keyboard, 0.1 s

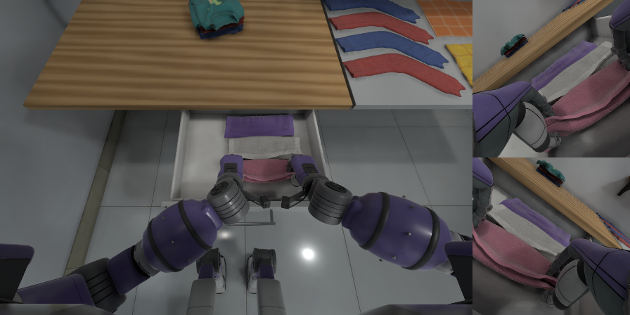R 176 580 199, 0 100 9, 0 -9 100, 21, tips 15 29 124, 21 65 126, 4 64 125, -13 64 122. L -1 581 201, 0 100 9, 0 9 -100, 21, tips 15 -28 124, 21 -65 125, 4 -65 125, -13 -64 122. Base. Head 0 66. Camera 1262, 0 91 41, 100 0 0

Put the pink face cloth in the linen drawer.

R> z6 thumb -1 3 0 index 0 -3 1 middle 0 -3 0 ring 0 -2 0 L> s1 z5 thumb 0 -3 -1 index 0 3 0 middle 1 4 0 ring 0 2 0
